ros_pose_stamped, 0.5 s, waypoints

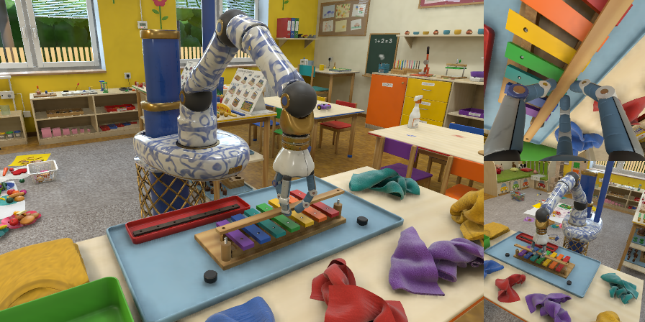R 598 -114 99, -1 0 -100, 99 -16 -1, 23, tips 0 -23 146, 14 10 145, -15 10 146. Base. Camera 1041 -669 466, -70 63 -34, 67 74 1
pose: {position: {x: 0.5978, y: -0.1139, z: 0.0990}, orientation: {x: -0.762, y: -0.648, z: 0.005, w: 0.005}}
gripper: {position: 0.0228}
thumb: {thumb_x: 0.0000, thumb_y: -0.0225, thumb_z: 0.1462}
index: {index_x: 0.0145, index_y: 0.0100, index_z: 0.1454}
middle: {middle_x: -0.0149, middle_y: 0.0101, middle_z: 0.1455}
base: {forward: 0.0000, left: 0.0000, turn_left: 0.000}

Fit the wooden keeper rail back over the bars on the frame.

pose: {position: {x: 0.6001, y: -0.1093, z: 0.0892}, orientation: {x: -0.762, y: -0.648, z: 0.005, w: 0.005}}
gripper: {position: 0.0079}
thumb: {thumb_x: 0.0000, thumb_y: -0.0184, thumb_z: 0.1447}
index: {index_x: 0.0126, index_y: 0.0074, index_z: 0.1444}
middle: {middle_x: -0.0137, middle_y: 0.0083, middle_z: 0.1444}
base: {forward: -0.0001, left: -0.0001, turn_left: 0.000}
